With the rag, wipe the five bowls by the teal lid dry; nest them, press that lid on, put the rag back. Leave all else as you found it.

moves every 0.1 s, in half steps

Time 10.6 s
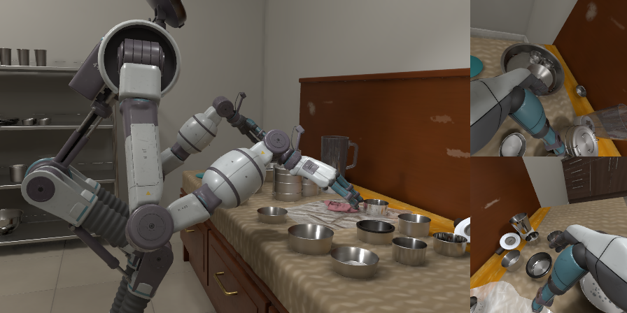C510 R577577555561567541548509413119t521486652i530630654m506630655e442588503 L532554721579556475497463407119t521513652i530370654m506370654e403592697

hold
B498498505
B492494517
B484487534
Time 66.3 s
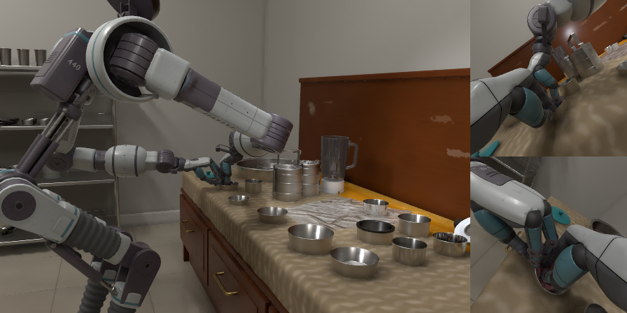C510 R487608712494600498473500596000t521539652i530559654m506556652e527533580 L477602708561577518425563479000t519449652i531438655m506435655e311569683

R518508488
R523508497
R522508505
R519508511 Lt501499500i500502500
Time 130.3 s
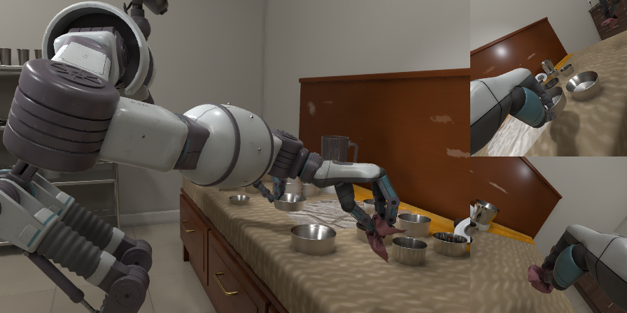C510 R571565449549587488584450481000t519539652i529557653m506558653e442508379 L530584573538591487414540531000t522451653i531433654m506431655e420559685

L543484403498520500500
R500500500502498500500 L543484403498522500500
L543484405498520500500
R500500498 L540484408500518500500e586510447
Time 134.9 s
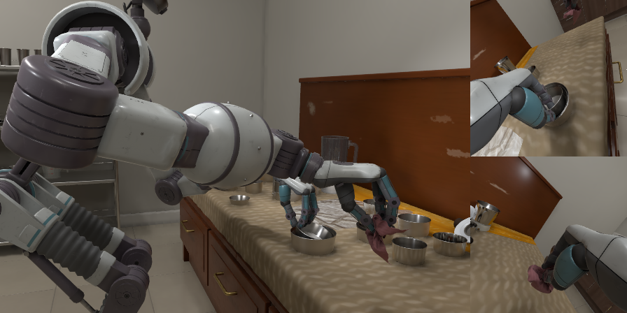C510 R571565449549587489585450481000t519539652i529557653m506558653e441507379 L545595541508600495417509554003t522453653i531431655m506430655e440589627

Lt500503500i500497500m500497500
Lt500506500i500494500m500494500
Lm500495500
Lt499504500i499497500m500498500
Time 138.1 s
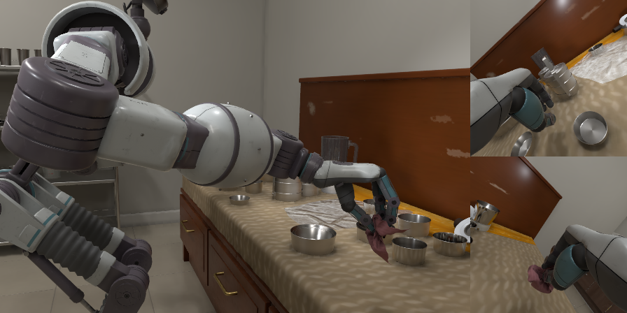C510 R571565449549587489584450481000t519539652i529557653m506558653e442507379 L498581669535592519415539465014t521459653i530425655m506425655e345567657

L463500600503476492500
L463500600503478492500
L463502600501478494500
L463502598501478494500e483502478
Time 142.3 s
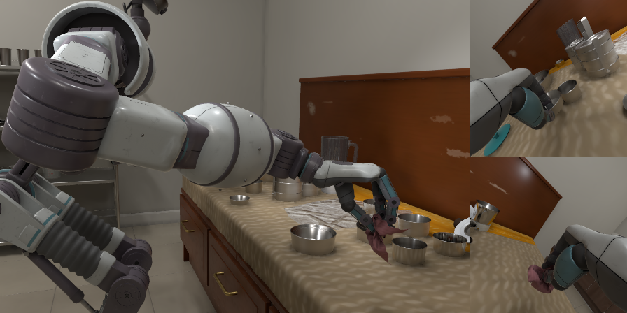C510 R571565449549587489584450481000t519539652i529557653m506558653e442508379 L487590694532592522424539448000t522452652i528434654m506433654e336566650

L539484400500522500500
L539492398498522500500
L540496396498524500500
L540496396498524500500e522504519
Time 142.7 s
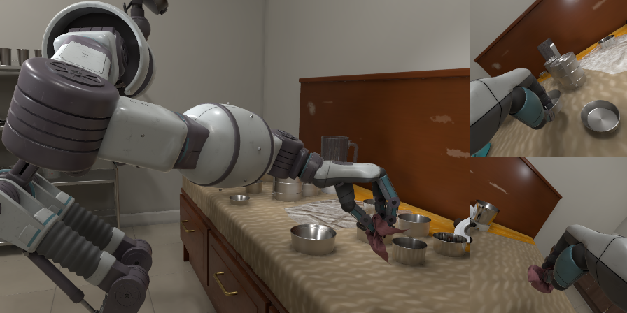C510 R571565449549587489584450481000t519539652i529557653m506558653e442508379 L495588672535592517416539462000t522452652i528434654m506433654e340567651

L540492396498524498500e528506520
L539494398498524498500
L542494397498524500500
L542496397500524500500
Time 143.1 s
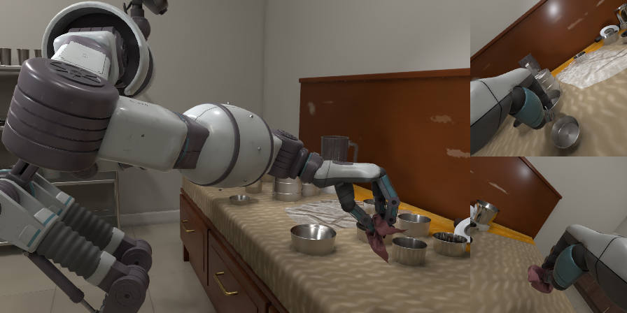C510 R571565449549587489584450481000t519539652i529557653m506558653e442508379 L504586650537592511411539476000t522452652i528434654m506433654e347570655

L540494396500524500500
L540494396498524500500
L542494397498524500500
L542494397498524500500
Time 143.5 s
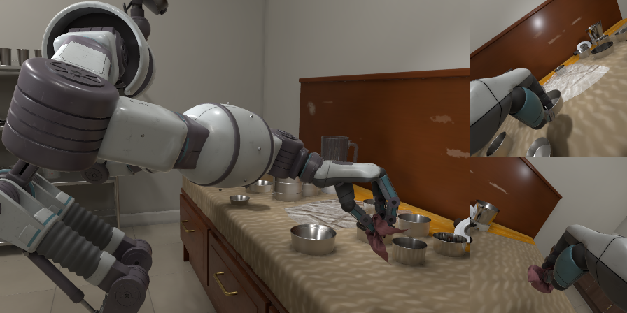C510 R571565449549587489584450481000t519539652i529557653m506558653e442508379 L512585627539592505408539491000t522452652i528434654m506433654e359576656

L542494397498524500500
L542494397498524500500e574522506
L542494397498524500500
L542494397498524500500
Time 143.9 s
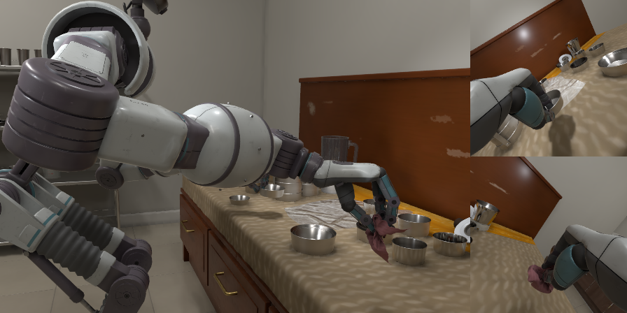C510 R571565449549587489584450481000t519539652i529557653m506558653e442508379 L520584608539592499408539505000t522452652i528434654m506433654e375581655

L542494397498524500500t502476490
L542494397498524500500
L542494397498526500500
L542494395498526500500
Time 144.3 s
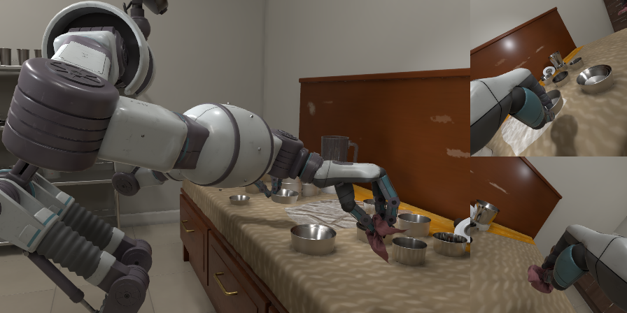C510 R571565449549587489584450481000t519539652i529557653m506558653e442508379 L528583586538592492410539521000t522452652i528434654m506433654e393587651

L542494397498524500500
L542494397498524500500
L544494395498524500500
L544494395498524500500
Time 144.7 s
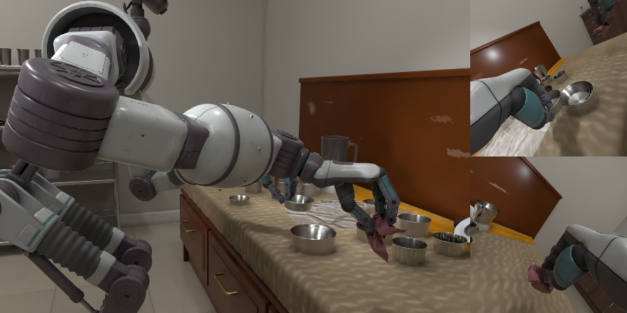C510 R571565449549587489584450481000t519539652i529557653m506558653e442508379 L538582561535592485416539538000t522452652i528434654m506433654e412590643

L541494398498522500500
L538494406498522500500
L532494423498518500500
L523496445498512500500
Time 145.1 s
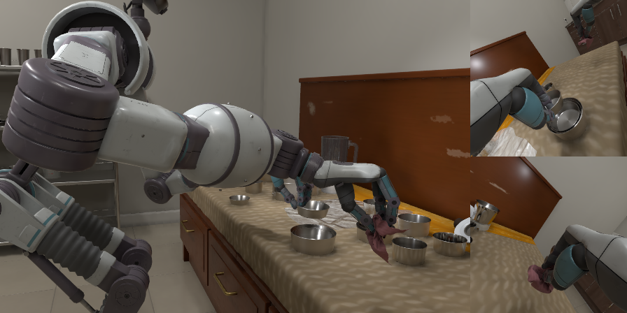C510 R571565449549587489584450481000t519539652i529557653m506558653e442508379 L545581542533592480422538549000t522452652i528434654m506433654e428590635

L512498471
L505500491498502500500
hold
hold
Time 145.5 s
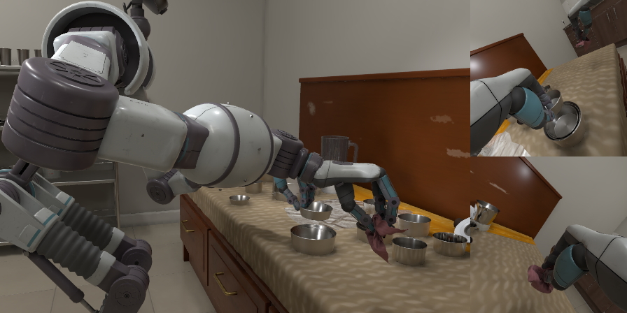C510 R571565449549587489584450481000t519539652i529557653m506558653e442508379 L546581540532592479423539550000t522452652i528434654m506433654e431590633

L500512498505500507500
L502528496510500515500
L505538495515500524500
L505542495516500528500
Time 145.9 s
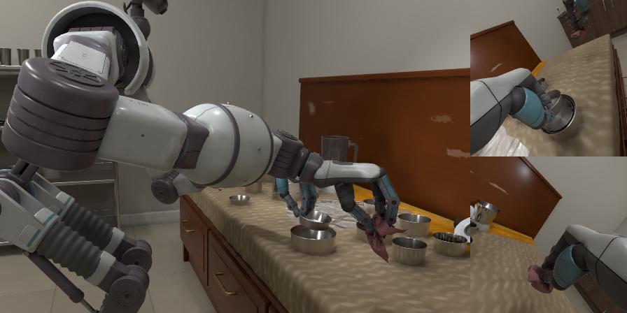C510 R571565449549587489584450481000t519539652i529557653m506558653e442508379 L546587539520597487419524553000t522452652i528434654m506433654e436589631

L507536495518500529500
L505532495517500526500
L502526496514500520500
L500524498509500511500
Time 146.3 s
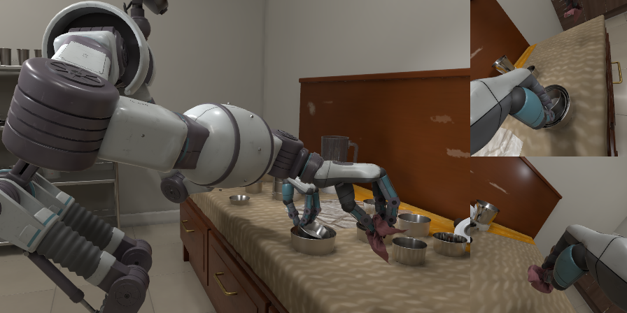C510 R571565449549587489584450481000t519539652i529557653m506558653e442508379 L546594539504600497416505554000t522452652i528434654m506433654e446587627

L500516500
hold
Lt501476490i501516493m500509495
hold
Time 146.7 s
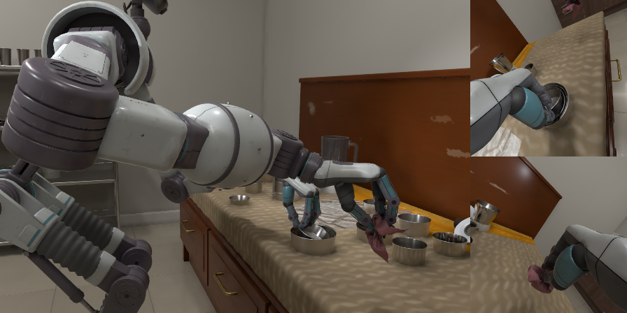C510 R571565449549587489584450481000t519539652i529557653m506558653e442508379 L546595539503600498416504554000t522452652i530434654m506433654e446587626

Lt500482493i500512495m500507497
Lt500494498i499504498m500502499
Lt500500499i499500500m501500500
Lt500501500i499499500m500499500
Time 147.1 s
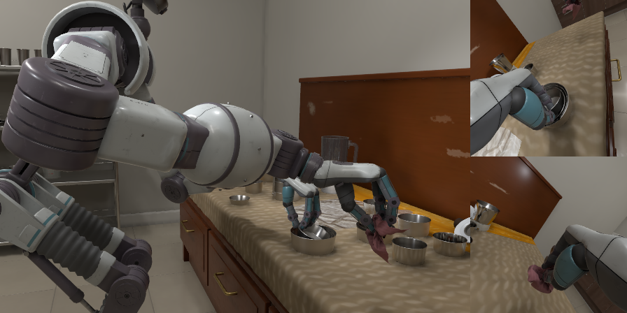C510 R571565449549587489584450481000t519539652i529557653m506558653e442508379 L546595539503600498416504554001t522454652i529433654m506432654e446587626

Li499499500m500499500
Li499499500m500499500
Lt500502500i500497500m500497500
Lt500504500i500495500m500495500
Lm500496500
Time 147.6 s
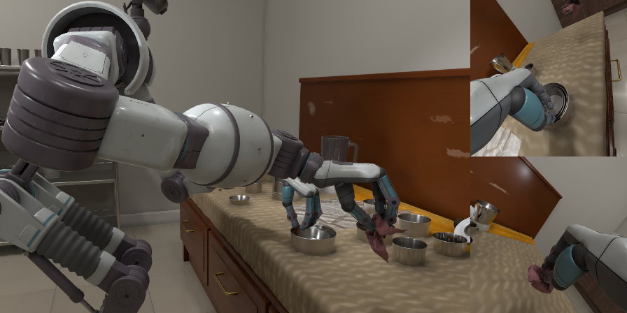C510 R571565449549587489584450481000t519539652i529557653m506558653e442508379 L546595539503600498416504554009t521457653i528429654m506428654e446587626

Lt500502500m500496500
L500496502i501498500
L499476504
L497454510500498500500i501498500
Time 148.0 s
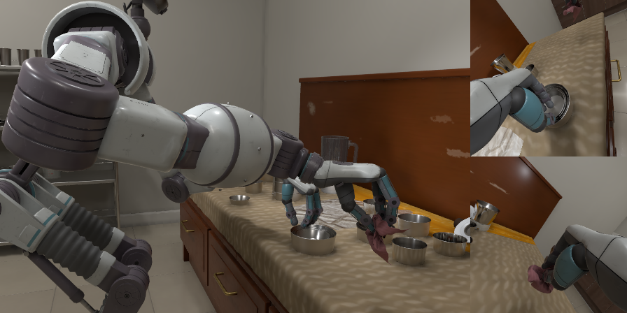C510 R571565449549587489584450481000t519539652i529557653m506558653e442508379 L546592540503600498416504554013t521459652i529426654m506425654e447587627

L483446534499494496500t500501501
L470452563499490494500
L458470587497486492500e441502569
L453488599497484490500
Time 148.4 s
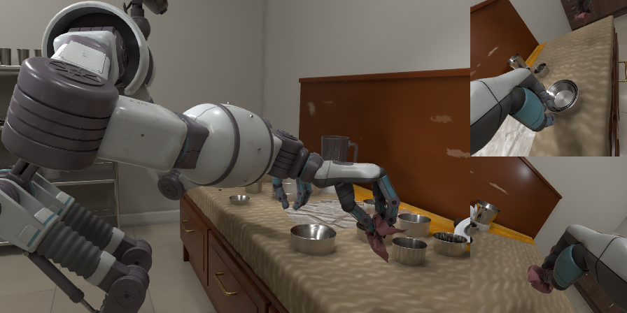C510 R571565449549587489584450481000t519539652i529557653m506558653e442507379 L539583554509600497412509547014t521460653i529425654m506425654e441586635

L448500604497484490500
L448500602498484488500
L450498602498484488500
L450500604497484490500
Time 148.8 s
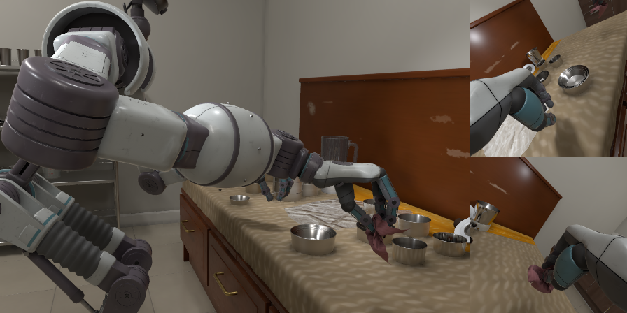C510 R571565449549587489584450481000t519539652i529557653m506558653e442507379 L529583576518598496409519536014t521460653i529425654m506425654e419585651

L450500604497484490500
L448500602498484488500
L448500602500484488500
L450500602499482490500
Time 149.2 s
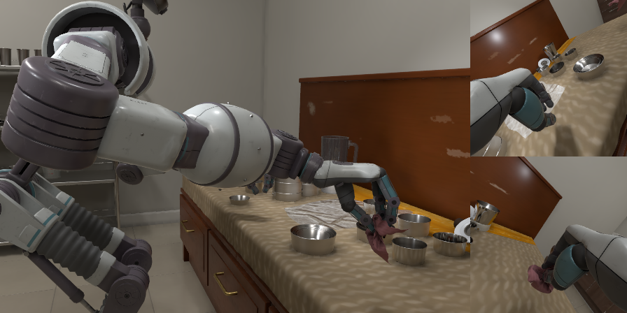C510 R571565449549587489584450481000t519539652i529557653m506558653e442507379 L518583598527596496407527525014t521460653i529425654m506425654e393578665

L450500602497482490500
L450500602498482488500
L450500602500484488500
L450500602500484488500
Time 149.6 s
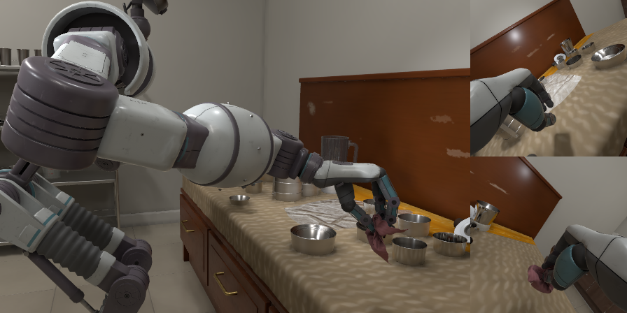C510 R571565449549587489584450481000t519539652i529557653m506558653e442507379 L508582619536593498407536513014t521460653i529425654m506425654e367566673

L450500602498482488500
L450502602497482490500
L451502600499482490500
L453502595499484490500
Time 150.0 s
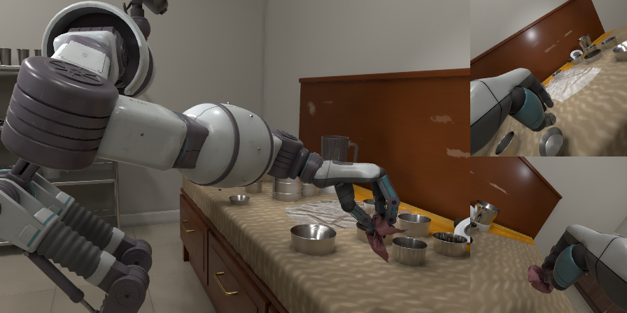C510 R571565449549587489584450481000t519539652i529557653m506558653e442507379 L498581640543590500410543501014t521460653i529425654m506425654e343554672

L462502576499486492500
L475502555501490494500
L488504529501494496500
L497504510
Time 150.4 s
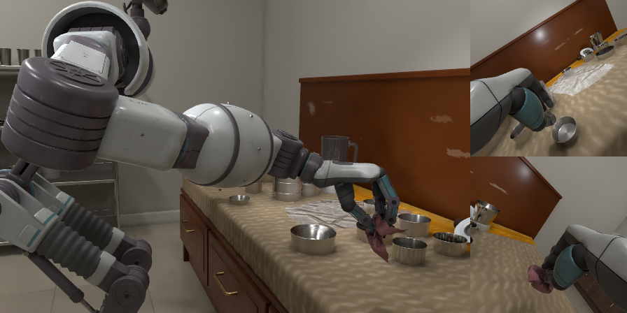C510 R571565449549587489584450481000t519539652i529557653m506558653e442507379 L494581650547588502412547496014t521460653i529425654m506425654e332548668

L500502502
hold
hold
hold
L500518502501500506500
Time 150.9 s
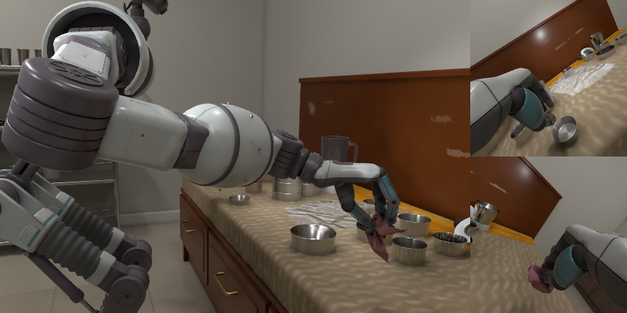C510 R571565449549587489584450481000t519539652i529557653m506558653e442508379 L494582650547588502412547496014t521460653i529425654m506425654e332549667

L499538504501500510500
L499560506498500516500
L497572506498500518500
L497574506500500514500
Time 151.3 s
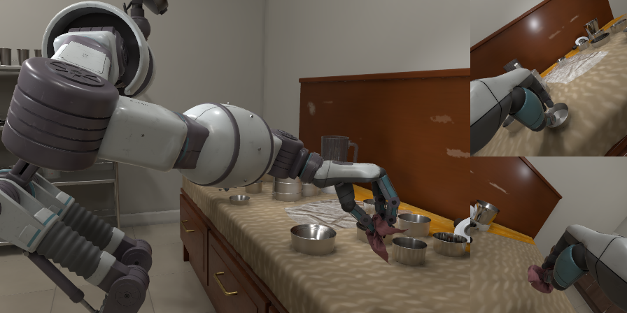C510 R571565449549587489584450481000t519539652i529557653m506558653e442508379 L493595651537593502407537495014t521460653i529425654m506425654e336549670

L498570504501500508500
L500554500499500504500
L500536500
L500516500
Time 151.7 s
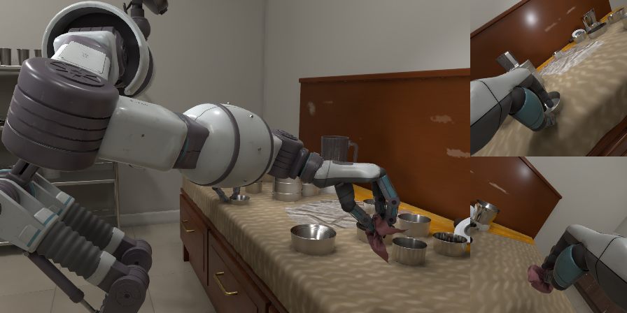C510 R571565449549587489584450481000t519539652i529557653m506558653e442508379 L493605652534594502406534495014t521460653i529425654m506425654e337552668

hold
L500500500
hold
Lt500497500m500502500
Lt500494500i500504501m500505500
hold
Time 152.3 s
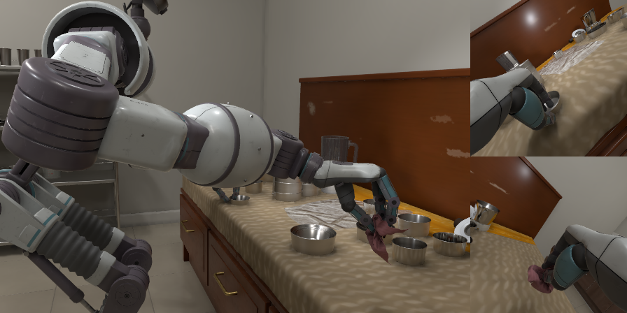C510 R571565449549587489584450481000t519539652i529557653m506558653e442508379 L493606652534594502406534495009t521456654i529426655m506428655e337552668

Lt500494500i500505500m499505500
Lt500495500i500506500m499505500
Lt500500499i500507500m499500500
Lt500495498i500504499m500502499
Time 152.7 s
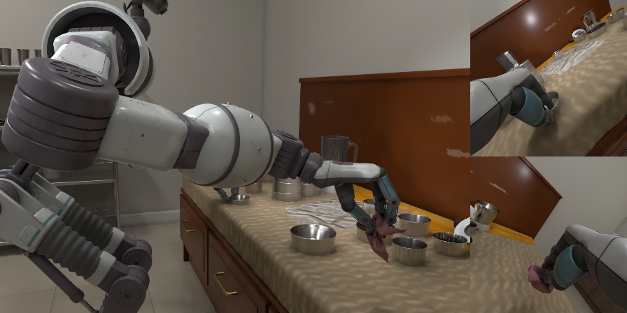C510 R571565449549587489584450481000t519539652i529557653m506558653e442508379 L493605652534594502406534495003t521454654i529431656m505431655e337552668

Lt502484494i500509495m501505497
Lt503474490i500513493m501508496
Lt502479493i500510495m501507497
L500496500i500511496
